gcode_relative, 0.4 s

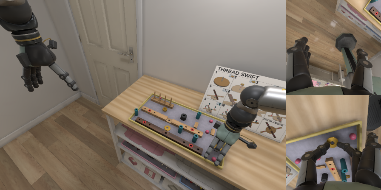R 492 -312 42, 0 0 -100, -80 60 0, 17, tips 0 -18 144, 23 90 139, 0 16 146, -23 90 139. L 471 366 355, 0 0 -100, 0 -100 0, 126, tips 0 76 145, 23 -74 147, 0 -74 147, -23 -74 147. Base. Camera 140 10 616, 77 9 -64, 11 -99 0

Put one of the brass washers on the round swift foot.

T1 G91 G1 X19.6 Y-73.6 Z40.7 A0.3 B-0.1 C-17.6 S2.3
T1 M100 (index) 0.0 -6.1 3.2
T1 M100 (ring) 0.0 -6.1 3.2
T2 G91 G1 X-0.4 Y-0.1 Z0.2
